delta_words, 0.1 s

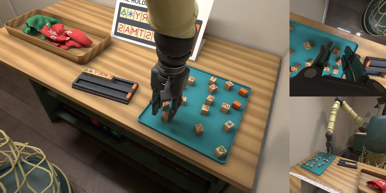R 65 446 373, 0 100 0, -87 0 49, 35. Base. Camera 523, 1 73 69, 100 -1 0

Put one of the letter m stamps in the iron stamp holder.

R down 11 near 1 B500500500
